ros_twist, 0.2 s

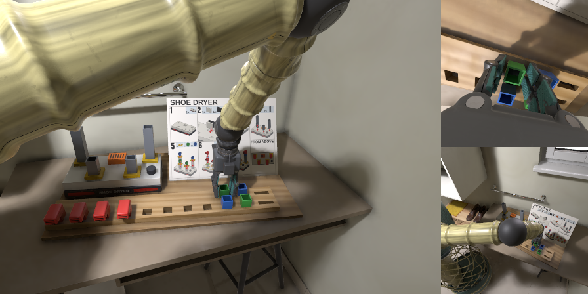R 754 -382 58, 1 0 -100, 48 -88 0, 44. Camera 72 -561 633, 83 24 -51, 32 -95 6

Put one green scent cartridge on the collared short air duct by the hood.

twist: {linear: {x: 0.000, y: 0.000, z: 0.000}, angular: {x: 0.00, y: 0.00, z: 0.00}}
gripper: {position: 0.027}
